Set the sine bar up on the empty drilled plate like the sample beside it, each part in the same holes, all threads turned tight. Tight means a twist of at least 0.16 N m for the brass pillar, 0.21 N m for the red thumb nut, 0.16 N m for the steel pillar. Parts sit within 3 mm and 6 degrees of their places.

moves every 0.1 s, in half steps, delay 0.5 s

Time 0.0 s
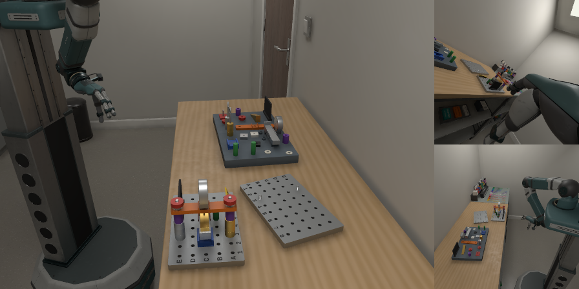C528 R409606504533588467556453431096t515488623i521606624m504606625e414510491

hold
R505490495
R513476488
R519456479
R527436472
R537430463500498500500
R550436451
R559444442
R561446440
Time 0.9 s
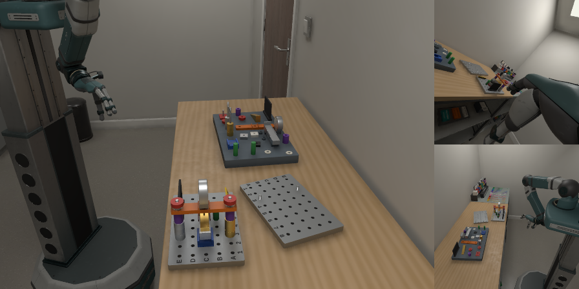C528 R411603502533588467556453431096t515488623i521606624m504606625e415507491

R553446447
R543444456
R537444463500500500500
R537444463
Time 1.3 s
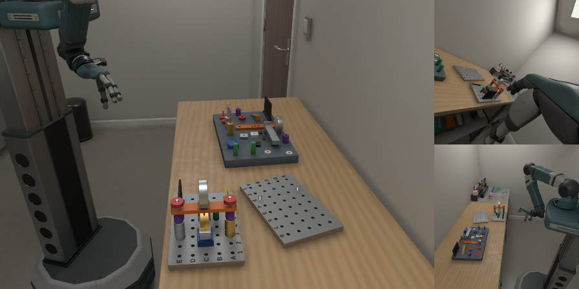C528 R419589494534588468557454432096t515488623i521606624m504606625e415484492

R534446467
R527446472498500500500
R523444477
R523444477
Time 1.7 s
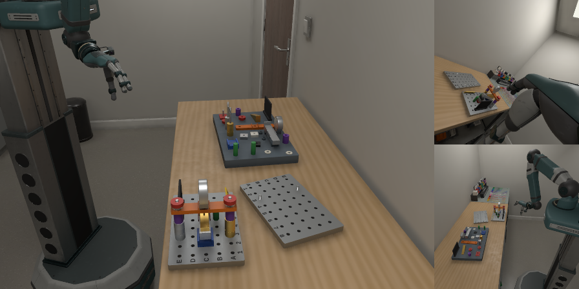C528 R430578483534589468557454432096t515488623i521606624m504606625e411462497

R521432473
R518410467502502502500
R504402467507504505500
R486410470509508509500
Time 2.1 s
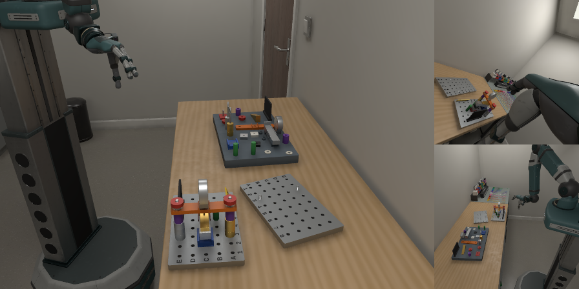C528 R437566476534588468557454432096t515488623i521606624m504606625e405447504

R473428475511508511500
R467446480511508511500
R462460487511508511500
R459466491511508511500
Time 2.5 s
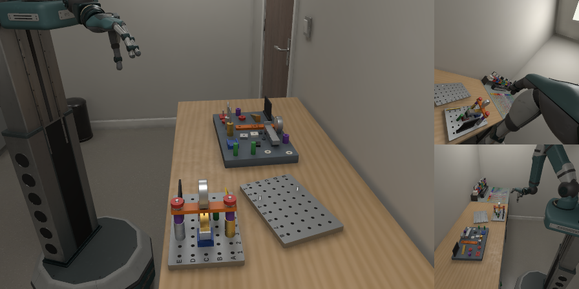C528 R441550470533589469557455431096t515488623i521606624m504606625e396432513

R457466496511508511500
R456466500513508510500
R456468502513508510500
R456468506513508510500
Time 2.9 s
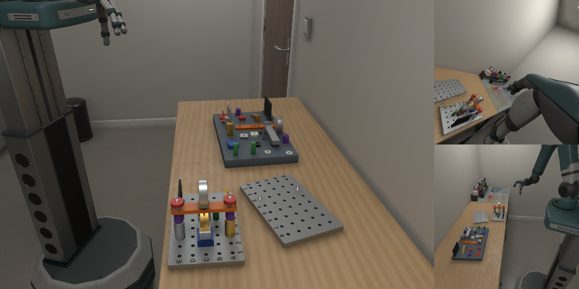C528 R435536466524594474556465425096t515488623i521606624m504606625e380418527

R455468510513508510500
R453466512513508510500
R452466516513508510500
R452466520513508510500
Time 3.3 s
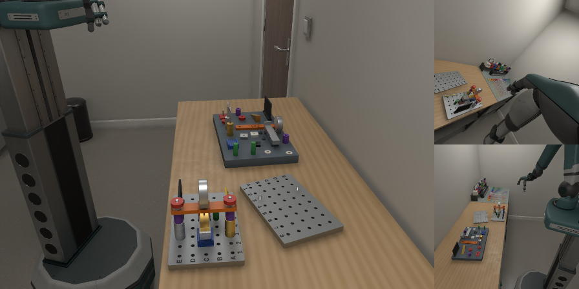C528 R426529466516597482553476419096t515488623i521606624m504606625e371414537

R453468524513506510500
R453468528513506510500
R455466524515506508500
R462466517515506508500
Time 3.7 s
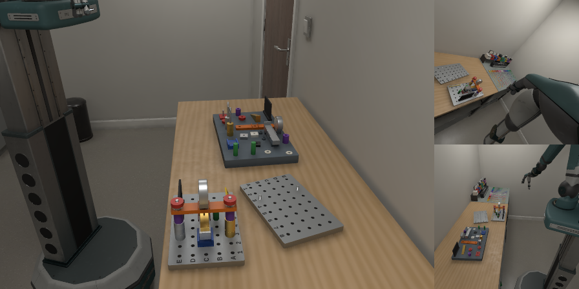C528 R416522469508599491550488414096t515488623i521606624m504606625e362411548

R472466500515506508500
R483466480515506508500
R492468469515504508500
R494472471513502508500
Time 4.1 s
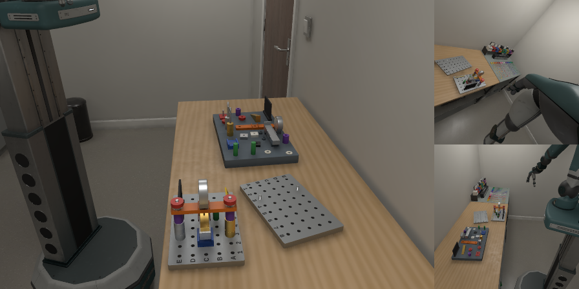C528 R406515475501600500546500411096t515488623i521606624m504606625e355411560

R493478479509502505500
R494486487506502503500
R497492492
hold
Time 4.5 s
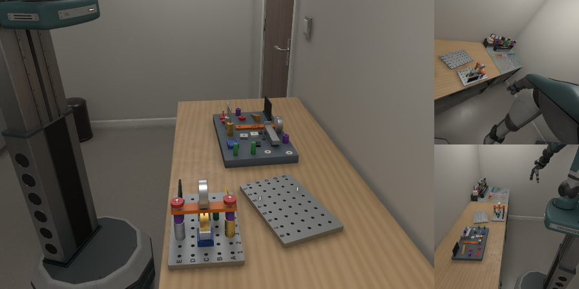C528 R401508474496599511541512410096t515488623i521606624m504606625e354412564

hold
R498500500
hold
hold
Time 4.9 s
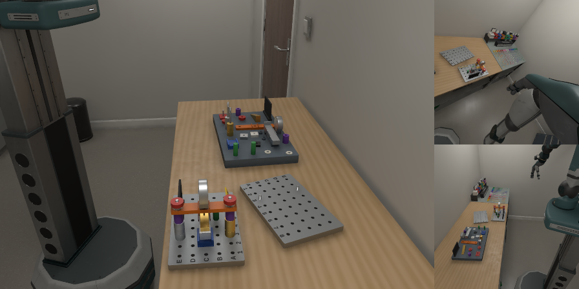C528 R400504471492598518539519410096t515488623i521606624m504606625e356411560

hold
R500504500
R500510500e500510500
R500518500e500520500
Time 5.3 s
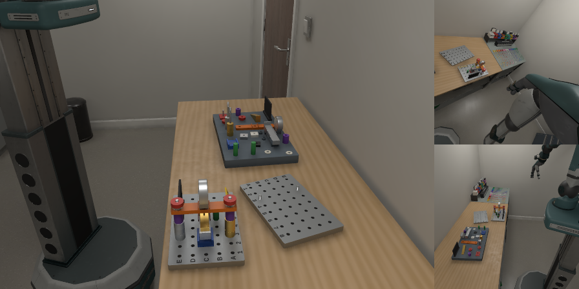C528 R400504470492598518539519410096t515488623i521606624m504606625e356411560

R500526500e500530500
R500532500e500534500
R500538500e500540500
R500544500e500542498
R500550500e501542496
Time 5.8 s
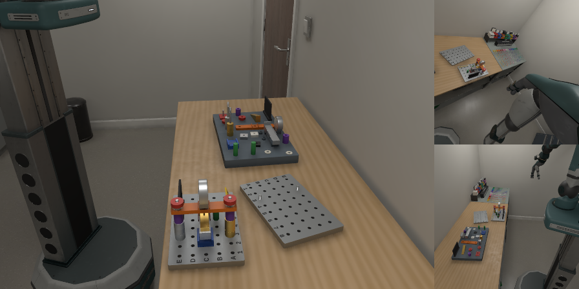C528 R400505470492598518539519410096t515488623i521606624m504606625e356412560

R500552500e501542496
R500548500e502542498
R500542500e500542500
R500540500e500542500
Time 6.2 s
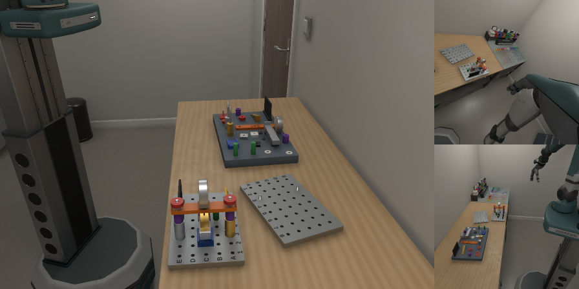C528 R400511470492598518539519410096t515488623i521606624m504606625e356419560

R500540500e500542500
R500538498e500542500
R500540498e500542500
R500540500e500542500
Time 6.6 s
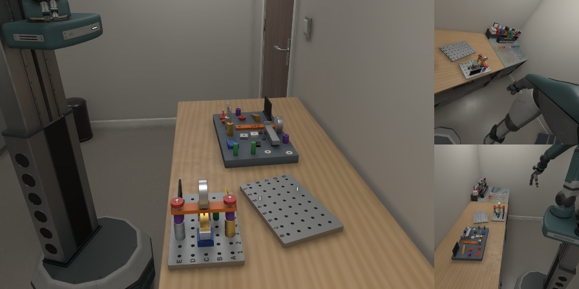C528 R400522470492598518539519410096t515488623i521606624m504606625e357428559

R500544500e500542500
R500542500e500542500
R500540500e500542500
R500538500e500542502
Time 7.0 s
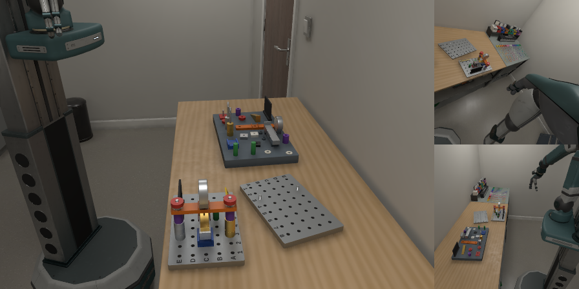C528 R400531470492598518539519410096t515488623i521606624m504606625e356437559

R500542500e500542500
R500544500e500542500
R500542500e500542500
R500540500e500542500
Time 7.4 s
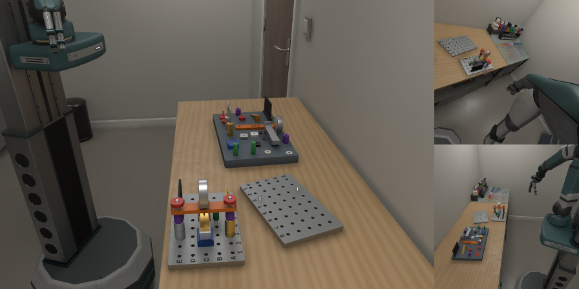C528 R400540470492598518539519410096t515488623i521606624m504606625e357446559

R500542500e500542500
R500542500e500542500
R500540500e500542500
R500542500e500542500
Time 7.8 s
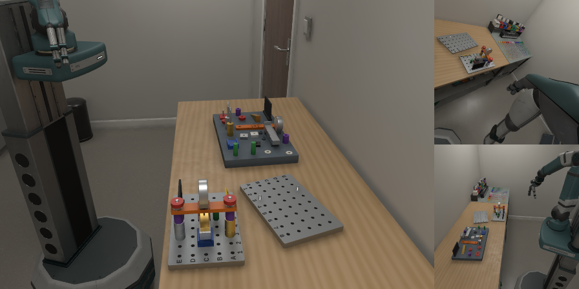C528 R400549470492598518539519410096t515488623i521606624m504606625e357454559

R500542500e500542500
R500542500e500542500
R500542500e500542500
R500540500e500542500
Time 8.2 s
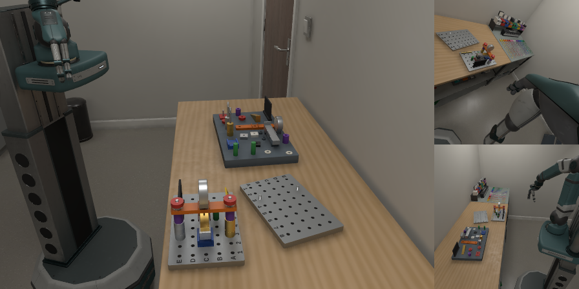C528 R400558470492598518539519410096t515488623i521606624m504606625e357463559

R500538500e500542500
R500542500e500542500
R500544500e500542498
R500540500e500542500
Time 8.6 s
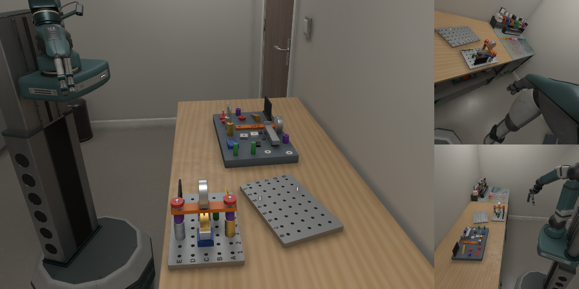C528 R400566470492598518539519410096t515488623i521606624m504606625e356472559

R500540498e500542500
R500542500e500542500
R500542500e500542500
R500540500e500542502
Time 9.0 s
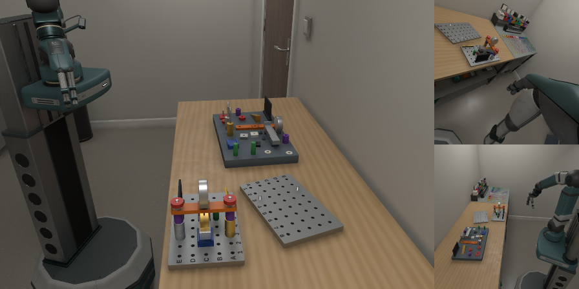C528 R400575470492598518539519410096t515488623i521606624m504606625e356481559

R500536500e498542502
R500530500e499542504
R500522500e499532504
R498516500e500520502
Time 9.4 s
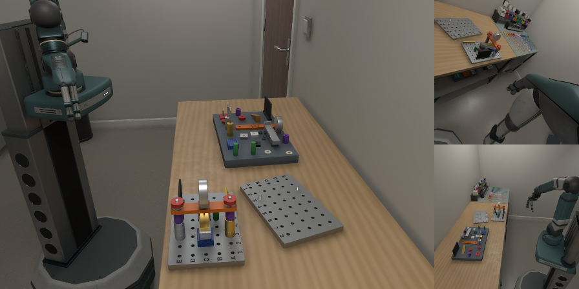C528 R400584470492598518539519410096t515488623i521606624m504606625e356490559

hold
R500504500
hold
hold
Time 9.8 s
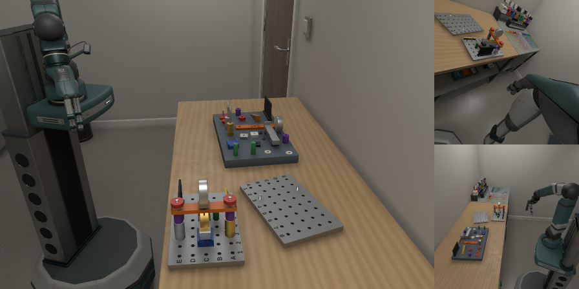C528 R400592470492598518540519410096t515488623i521606624m504606625e356499559

hold
B500500502
B501500506
B501500512
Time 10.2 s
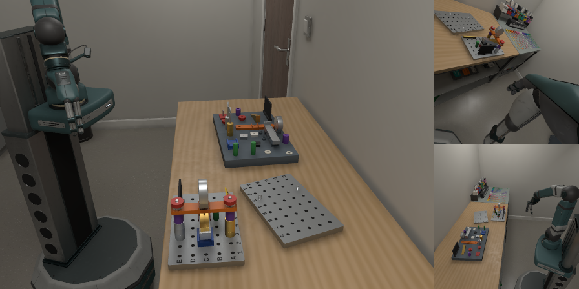C528 R400594470492598518539519410096t515488623i521606624m504606625e356501560

B502500518
B502500524
B503500529
B503500535
B504500541
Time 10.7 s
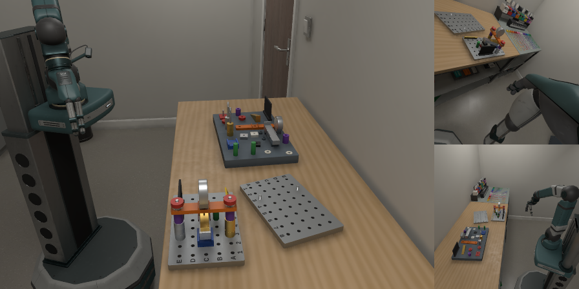C528 R401594471492598518540519411096t515488623i521606624m504606625e356501560

B504500546
B505500550
B505500556
R502500502 B505500560
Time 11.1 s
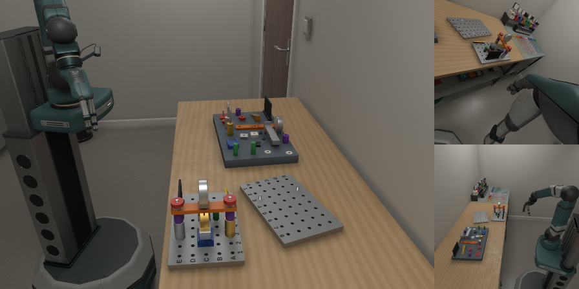C528 R408594475491598517547519414096t515488623i521606624m504606625e357501560

B506500565
B507500568
B507501572
B507501575
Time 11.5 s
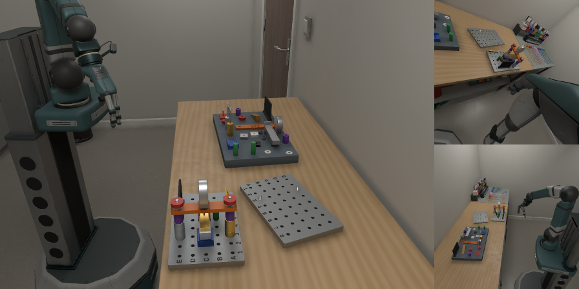C528 R421594484489598515558519421096t515488623i521606624m504606625e358501562

B507501579
B507501581
B508501583
B508501584
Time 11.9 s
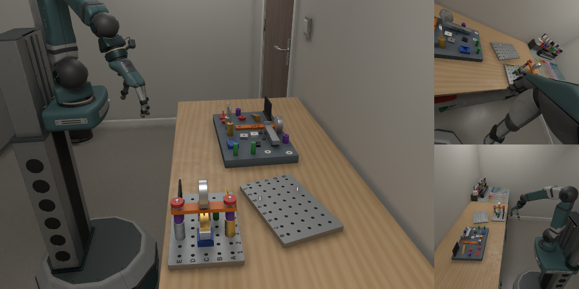C528 R436594500486598513573519434096t515488623i521606624m504606625e360501564

B508501586
B508501587
B509501589
B508501588
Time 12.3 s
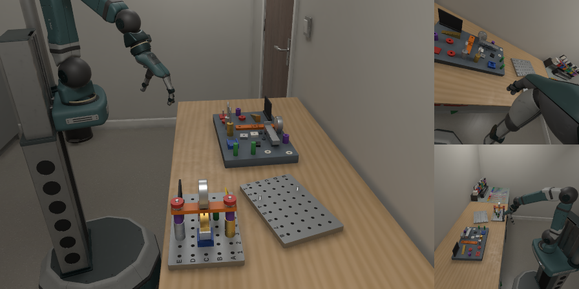C528 R450594523483598509586519453096t515488623i521606624m504606625e361501567

B508501589
B508501587
B508501586
R501502502 B508501585
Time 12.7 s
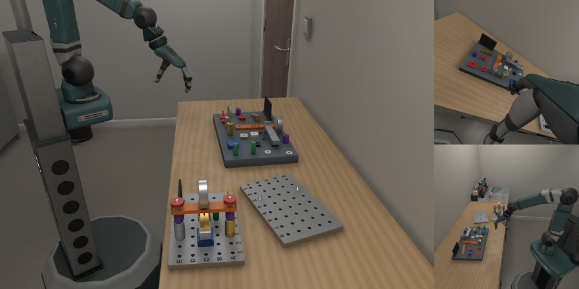C528 R459594550481598505595519476096t515488623i521606624m504606625e362501570

B508501583
B508501582
B507501579
B507501576
